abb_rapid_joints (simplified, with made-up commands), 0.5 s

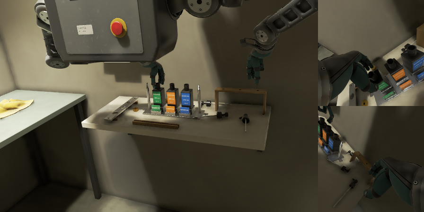R joints 23 101 -55 135 46 -29 43, 376 -341 203, -1 -1 -100, 94 34 -1, 52, tips 15 13 124, 24 80 125, 7 80 126, -10 40 66. L joints 38 43 -71 123 15 -81 73, 437 103 142, -1 -1 -100, -100 2 1, 53, tips 15 -13 124, 24 -81 125, 7 -81 125, -10 -41 66. Torso joints 623. Base. Camera -694 -448 545, 83 41 -38, 40 -91 -10
T_ROB_R: MoveAbsJ [23.4,101.2,-55.4,135.5,46.1,-29.2,42.7], v10, fine, tool0;
T_ROB_R: g_MoveTo 51.5;
T_ROB_R: Set_thumb [14.9,13.5,124.4];
T_ROB_R: Set_index [24.1,80.1,125.4];
T_ROB_R: Set_middle [6.5,79.9,125.6];
T_ROB_R: Set_ring [-10.0,40.1,65.8];
T_ROB_L: MoveAbsJ [37.9,43.4,-71.0,123.0,14.8,-80.7,73.2], v10, fine, tool0;
T_ROB_L: g_MoveTo 53.1;
T_ROB_L: Set_thumb [15.2,-13.1,124.5];
T_ROB_L: Set_index [23.9,-81.2,125.4];
T_ROB_L: Set_middle [6.7,-81.2,125.2];
T_ROB_L: Set_ring [-9.7,-40.6,65.9];
Set_torso [622.6];
Set_base [0.0,0.0,0.0];

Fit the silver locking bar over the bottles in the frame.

T_ROB_R: g_MoveTo 51.1;
T_ROB_R: Set_thumb [14.8,13.7,124.3];
T_ROB_R: Set_index [24.1,80.6,125.4];
T_ROB_R: Set_middle [6.5,80.1,125.6];
T_ROB_R: Set_ring [-10.0,40.0,65.8];
T_ROB_L: MoveAbsJ [38.0,57.8,-70.3,133.5,22.8,-68.0,59.2], v150, fine, tool0;
T_ROB_L: g_MoveTo 54.1;
T_ROB_L: Set_thumb [15.2,-12.5,124.5];
T_ROB_L: Set_index [23.8,-81.8,125.4];
T_ROB_L: Set_middle [6.7,-81.6,125.2];
T_ROB_L: Set_ring [-9.8,-40.6,66.0];
Set_base [0.0,-0.1,0.0];
